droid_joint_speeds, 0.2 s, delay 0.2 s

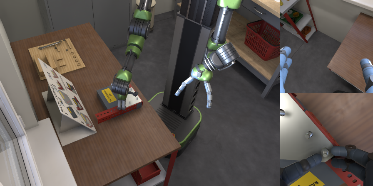R joints -23 37 37 -7 -113 -11, 555 -34 62, 1 1 -100, 83 55 1, 15, tips 0 -17 130, 12 16 131, -12 15 130. L joints 28 3 134 49 -108 80, 512 338 367, 62 16 -77, 12 -99 -11, 126, tips 0 75 145, 12 -74 147, -12 -74 147. Torso joints 773. Base. Camera 1267 600 1229, -54 -39 -74, -63 78 4

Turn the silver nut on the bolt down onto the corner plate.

[-0.16, -0.40, 0.67, -0.71, 0.63, -1.63, 0.88, 0.000, 0.000, 0.000, 0.000, 0.000, 0.000, 0.000, 0.000, 0.000, 0.00, 0.00, 0.00, 0.00, 0.00, 0.00, 0.00, 0.000, 0.000, 0.000, 0.000, 0.000, 0.000, 0.000, 0.000, 0.000, 0.000, 0.000, 0.000, 0.00]
